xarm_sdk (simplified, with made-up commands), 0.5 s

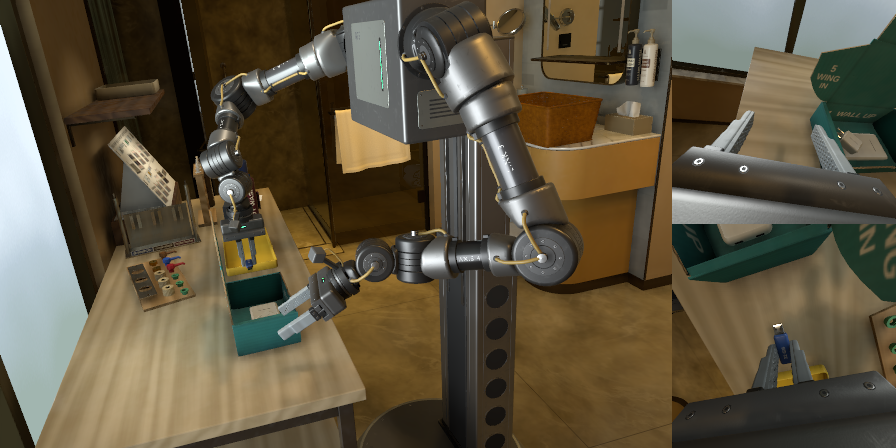R 442 -216 80, -1 0 -100, 100 -4 -1, 17. L 410 215 127, 85 -15 -50, -17 -99 0, 80. Base. Camera 501 1094 641, -22 -91 -35, -96 26 -9
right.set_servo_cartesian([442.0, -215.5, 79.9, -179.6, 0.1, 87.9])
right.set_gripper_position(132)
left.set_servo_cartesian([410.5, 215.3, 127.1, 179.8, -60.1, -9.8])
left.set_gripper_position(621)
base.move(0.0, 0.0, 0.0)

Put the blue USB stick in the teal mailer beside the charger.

right.set_servo_cartesian([436.6, -94.1, 111.2, -179.7, 0.1, 89.1])
right.set_gripper_position(86)
left.set_servo_cartesian([410.5, 215.3, 127.2, 179.8, -60.1, -9.8])
